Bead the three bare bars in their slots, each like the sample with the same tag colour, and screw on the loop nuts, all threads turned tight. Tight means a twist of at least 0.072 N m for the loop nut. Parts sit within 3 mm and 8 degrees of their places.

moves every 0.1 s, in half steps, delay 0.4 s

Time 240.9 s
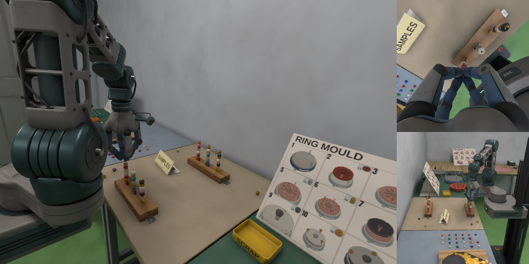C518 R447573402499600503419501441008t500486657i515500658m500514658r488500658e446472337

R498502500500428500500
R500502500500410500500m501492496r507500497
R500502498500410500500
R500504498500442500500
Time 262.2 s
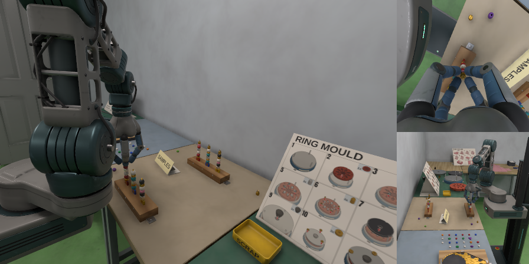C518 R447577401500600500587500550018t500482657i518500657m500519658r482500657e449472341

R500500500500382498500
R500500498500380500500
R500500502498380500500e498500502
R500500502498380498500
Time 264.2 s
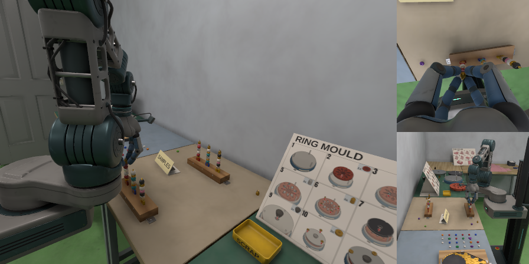C518 R447577401501600500478500402018t500482657i519500657m500519658r482500657e451472341

R500500500500504500500t500505500i496500500m500494500r505500500
Rt500499500i496500500m500499500r501500500
R500500500500512500500t500502499i497500499m500495498r504500498
R500500500500552502500t500506496i492500495m500490494r509500494
R500500500500596502500t500509496i489500494m500487493r513500493
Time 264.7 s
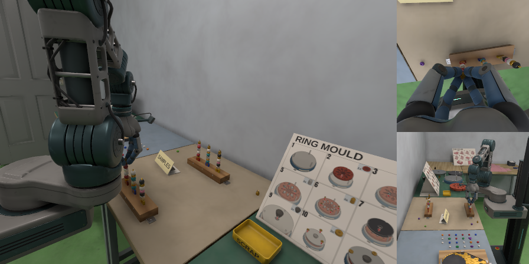C518 R447577401501600500477501403011t500485657i516500657m500515658r485500658e451472341

R500500500500616500500t500507497i491500495m500489494r510500495e488500499
R500500500500620500500t500507496i490500494m500488493r511500494
R500500500500620500500t500508496i488500494m500487493r513500494
R500500500500620500500t500509495i488500493m500487492r513500492
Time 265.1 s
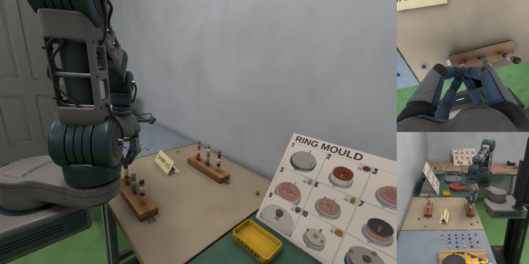C518 R447577401500600500460500408009t500486657i515500658m500514658r487500658e451472341

R500498500500620500500r513500493
R500500500502620500500
R500500500500620500500t500508496
R500498500500620502500e486502497
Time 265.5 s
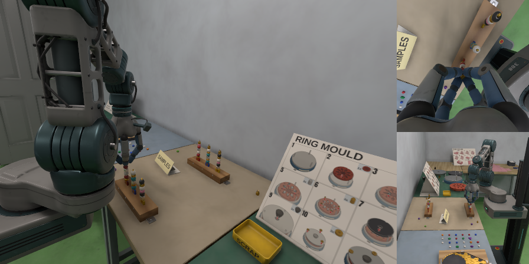C518 R447577401500600500402500482008t500486657i514500657m500513657r487500657e449472341

R500498500500620502500
R498498498502620500500
R498498500500618500500
R498498500500618502500
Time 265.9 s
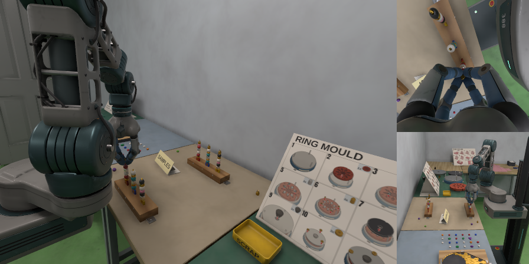C518 R447577401501600500417501556007t500487657i514500656m500513657r487500657e449472341

R498498500502620502500e504498498
R498498500502620500500
R500498500500618500500
R498498500500620500500e502500500
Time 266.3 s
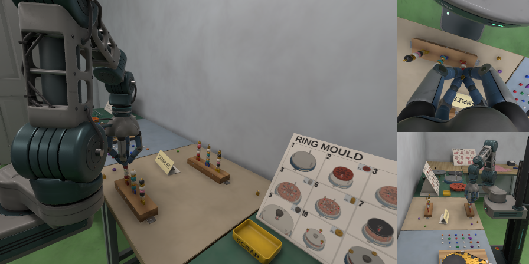C518 R447577401501600500502500600008t500487657i514500656m500513657r487500657e446473341

R498498500502620502500
R500498500502620502500
R498498500500620500500e500500500
R498498500500620500500
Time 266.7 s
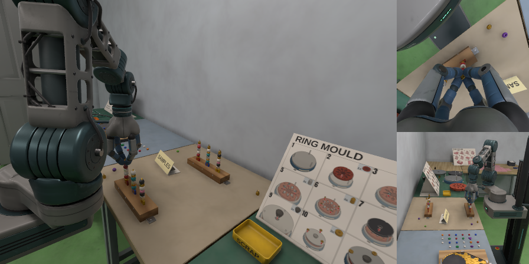C518 R447577401501600500571499571008t500487657i514500656m500513657r487500657e446472341

R500498502500618500500
R498498500502620500500
R500498500502620500500
R500498500500612500500
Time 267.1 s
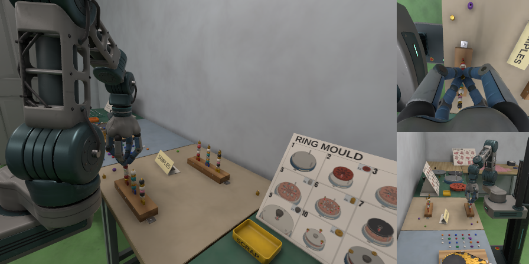C518 R447577401500600500599500489008t500487657i514500656m500513657r487500657e446473341

R500498500500570500500
R500498500500526500500
hold
hold
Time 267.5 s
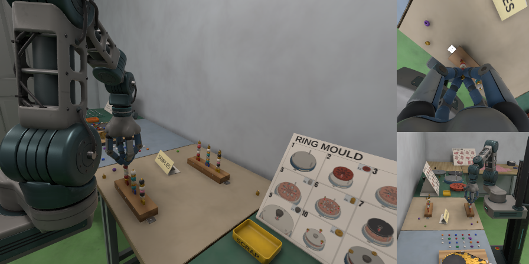C518 R447577401500600500555500416008t500487657i514500656m500513657r487500657e444473340

hold
hold
hold
R500496500
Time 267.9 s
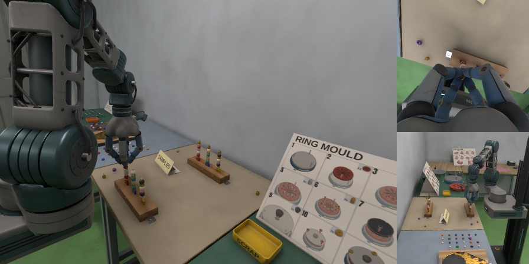C518 R447577401500600500526500404008t500487657i514500656m500513657r487500657e444473340

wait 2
Rt500506497i491500496m500490495r510500495
R500496500500498500500t500502499i497500498m500496498r504500498
R500498502500494500500t500499500i501500500m500501500r499500500
R500498502500482500500t500497500i503500500m500503500r497500500
R500498500500444500500t500497500i503500500m500503500r497500500
R500500500500404500500
R500500500500386500500i500500499
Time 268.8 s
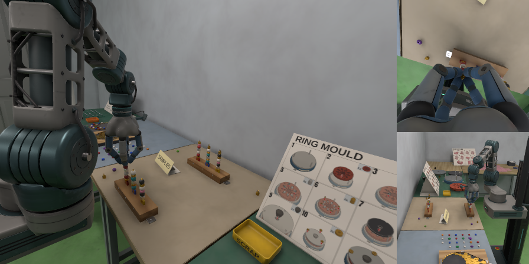C518 R447577401500600500528500404009t500486657i515500657m500514657r487500657e444473340

R500500500500382500500t500499500i500500501m500501500r498500500
R500500498500380500500t500499500i501500501m500501500r498500500
R500500500500380500500m500501500
R500500500498380500500m500501500
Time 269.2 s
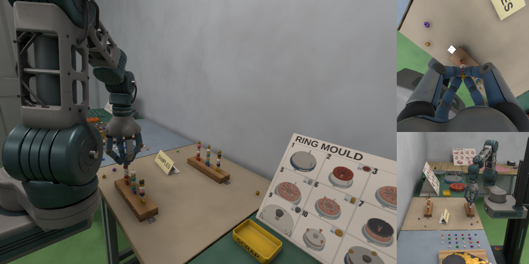C518 R447577401500600500570500429015t500483657i517500657m500517657r484500657e445473340

R500500500498380500500t500499500
R500500500500382500500
R500500500500382500500
R500500500500380498500
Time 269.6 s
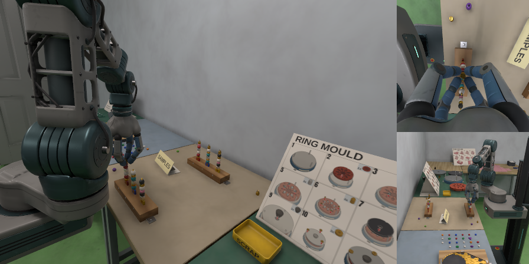C518 R447577401500600501600500509017t500482657i518500657m500518658r482500658e448472340

R500500500500380498500
R500500500500380500500e498500502
R500500500500382500500
R500500500500382500500
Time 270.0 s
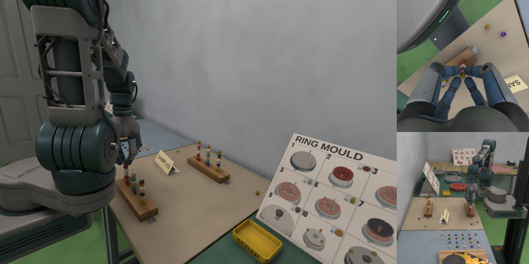C518 R447577401500600500557500582018t500481657i518500657m500518658r482500658e450472341

R500500502500380498500e498500502
R500500500500380498500
R498500498500380500500
R500500502500380500500
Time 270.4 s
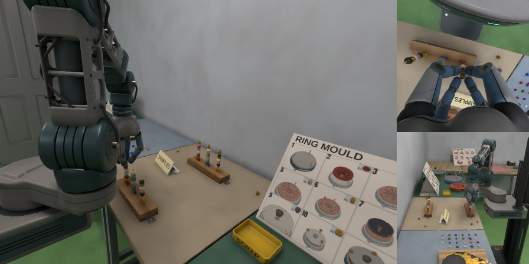C518 R447577401500600500472499596018t500481657i518500657m500518658r482500658e450472341

R500500502500382498500e496500500
R500500498500382498500
R500500496500380500500
R502500502500380500500e498500498
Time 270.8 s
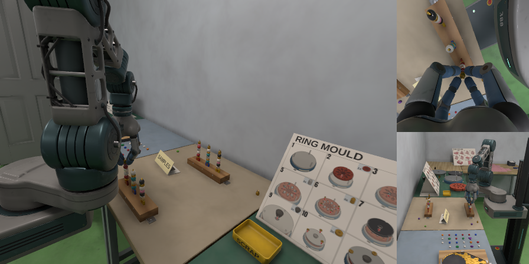C518 R447577401499600500408499539018t500481657i518500657m500518658r482500658e450472341

R500500502500380500500
R498500498500380500500
R500500502500390500500
R500500500500430498500
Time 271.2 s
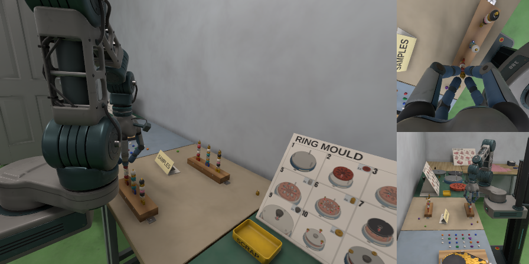C518 R447577401500600500411500454018t500481657i518500657m500518658r482500658e451472341

hold
R500500498500496500500
hold
hold
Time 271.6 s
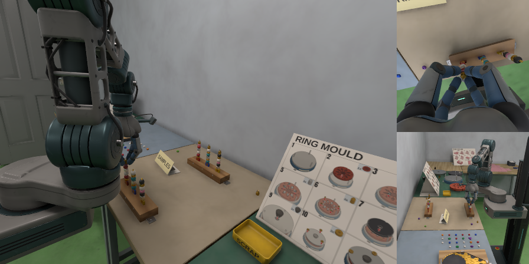C518 R447577402500600500476500403018t500481657i518500657m500518658r482500658e451472341

hold
hold
hold
R500502500
hold
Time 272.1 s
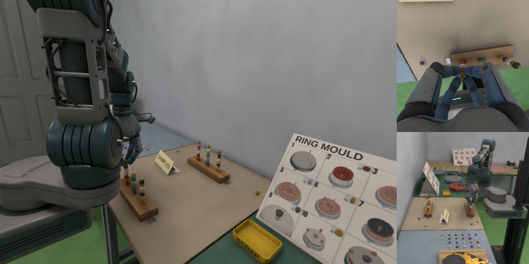C518 R447577401500600500477500403018t500481657i518500657m500518658r482500658e451472341

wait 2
Rt500504500i495500500m500495500r505500500
R500500502500502500500
Rt500504500i495500500m500495500r505500500
R500500500500502500500t500504500i499500500m500495500r505500500
R500500500500504500500t500504500m500500499r501500499
R500500500500512500500t500501500i497500499m500497499r503500499
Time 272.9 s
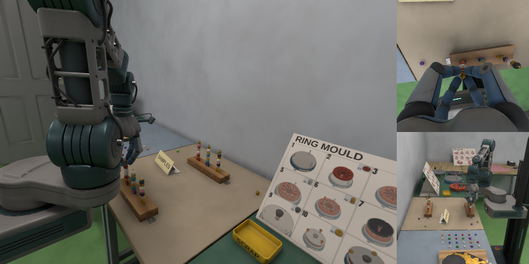C518 R447577401500600500477500403017t500482657i518500658m500518658r482500658e451472341

R500500500500552500500t500507495i484500492m500485492r514500492
R500500500500594500500t500515490i473500483m500473483r526500484
R500500500500616500500t500520487i467500477m500467477r532500477
R500498500500620500500r531500478e488500497
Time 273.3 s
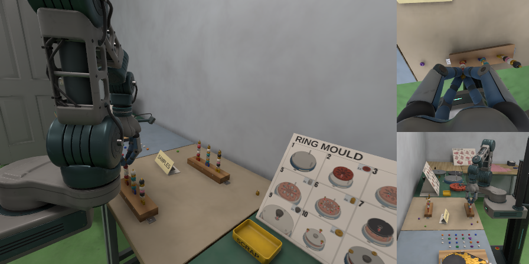C518 R447577401500600500475500403010t500486658i515500658m500515659r486500658e451472342

R500498500500620500500m500469478
R500498500502622500500
R500498500500620500500i469500478
R500498500500620500500
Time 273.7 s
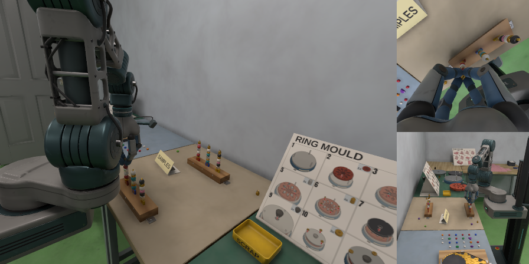C518 R447577401500600500426500433006t500487656i513500657m500513657r488500657e451472342

R500498500500620500500
R500498500500620500500e488504495
R500498500500620500500
R498498500500620500500
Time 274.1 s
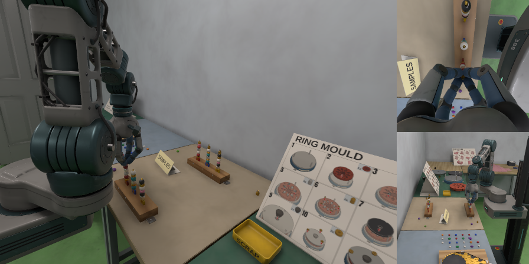C518 R447577401500600500401500515006t500487656i513500657m500513657r488500657e449472341

R498498500500620502500
R498498500502616502500
R498498500500594500500e504498500
R498498502500570500500
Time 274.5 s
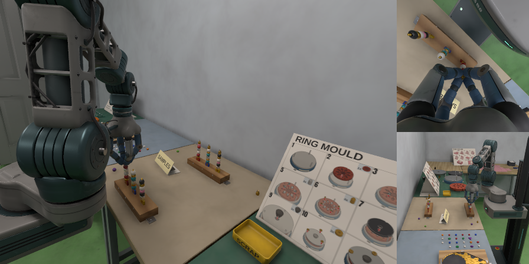C518 R447577401500600500449500586006t500487656i513500657m500513657r488500657e447473341

R500498502500558500500
R498496500500554500500
R500498502500554500500
R500498502500554502500
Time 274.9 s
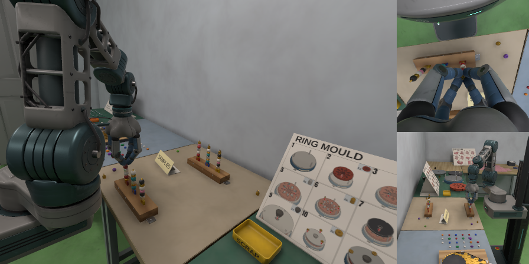C518 R447577401500600500528500596006t500487656i513500657m500513657r488500657e446473341

R498498500500556500500e506498500
R498498502500556500500
R500498502500554500500
R498496500502554500500
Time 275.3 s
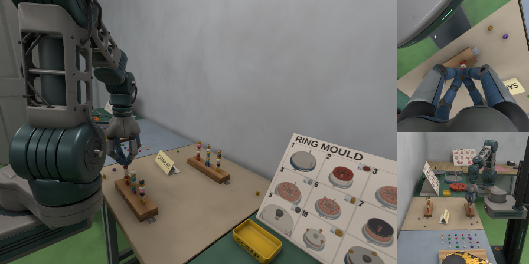C518 R447577401500600500564500577006t500487656i513500657m500512657r488500657e446473341

R500498502502556500500
R500498502500556500500
R498498502500556500500
R500498502500554500500
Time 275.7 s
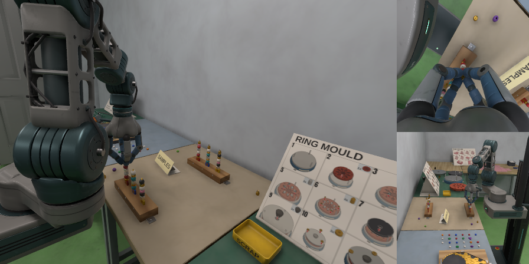C518 R447577401500600500589500545006t500487656i513500657m500513657r488500657e446473341

R500498502500554500500
R500498502500556500500e508496500
R500498502502556500500
R500498502502554502500
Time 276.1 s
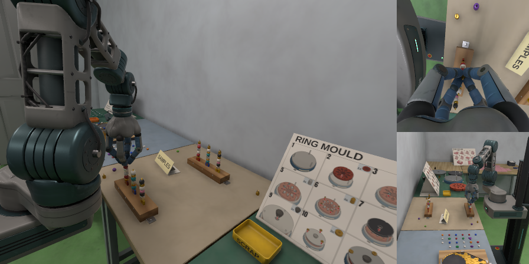C518 R447577401500600500600500506006t500487656i513500657m500513657r488500657e446473341

R498496500502542500500
R500498502500526500500
R500500500500496500500
hold
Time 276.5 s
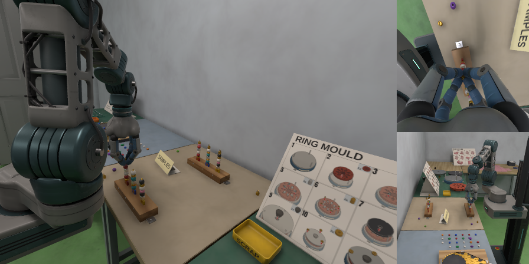C518 R447577401500600500592500461006t500487656i513500657m500513657r488500657e446473341

hold
hold
hold
Rt500515491i474500483m500474483r526500483
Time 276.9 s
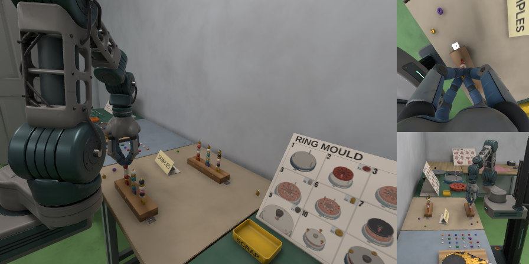C518 R447577401500600500587500450006t500487656i513500657m500513657r488500657e446473341

R500498500t500506497i490500495m500490495r510500495
R500496500t500499500i501500500m500501500r499500500
R500492502t500497500i503500500m500503500r497500500
R500476500t500495500i504500500m500504500r495500500
R502460500t500486500i514500499m500514499r486500499
R516456501500496500500t500488501i512500500r486500500
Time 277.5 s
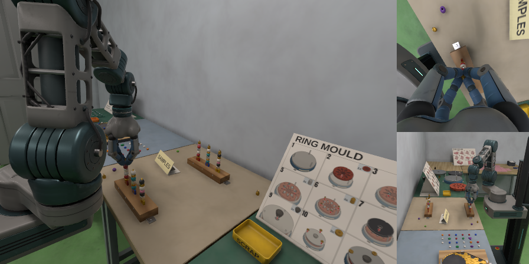C518 R447577401500600500588500453009t500486656i514500658m500514658r487500658e446473340

R534464502500488500500m500510500r490500500
R564478501498476500500
R590492502498464500500m500501500
R604504505500452500500
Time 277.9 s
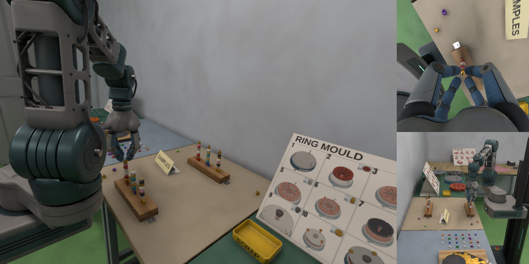C518 R447571401500600501588500453026t500477656i522500657m500522658r478500657e446472338

R610512505500444500500
R610516503500442498500
R610520503500442498500
R610522503500442498500
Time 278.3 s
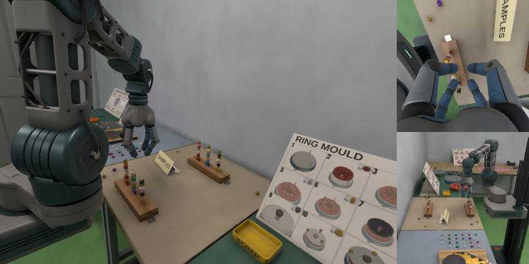C518 R462567402499600500596501472037t500472657i528500658m500528657r472500658e447472337

R610524503500442498500
R610526505500440498500
R608528505500440498500
R608528505502442498500
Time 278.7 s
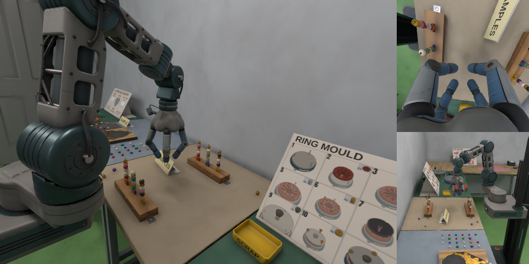C518 R486571402499600500599501515037t500472657i528500658m500528657r472500658e453474345

R608528503502442496500e563538531
R608530503500442496500e563544529
R608532503500442498500
R608532507500440498500
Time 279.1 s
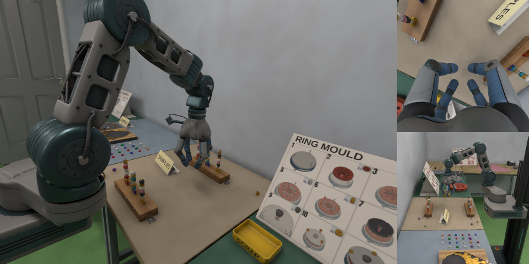C518 R509576403498600500583501555037t500472657i528500658m500528657r472500658e465478354

R608534505500440498500
R606534505500442498500
R606536505502444498500
R604536507502446496500
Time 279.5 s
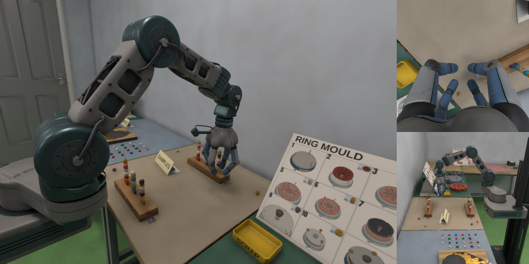C518 R532582403499600500553501585037t500472657i528500658m500528657r472500658e480487361

R596536507500454496500
R574534505500468498500
R552530504500480498500
R528522503500490496500
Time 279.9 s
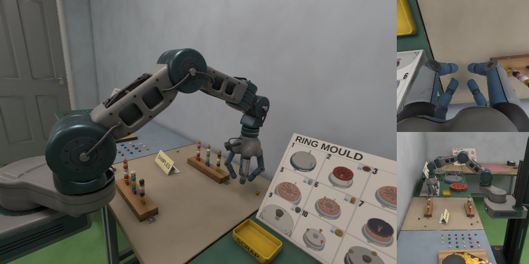C518 R555589404498600500513500599037t500472657i528500658m500528657r472500658e496500368

R510516504
hold
R498504502
hold
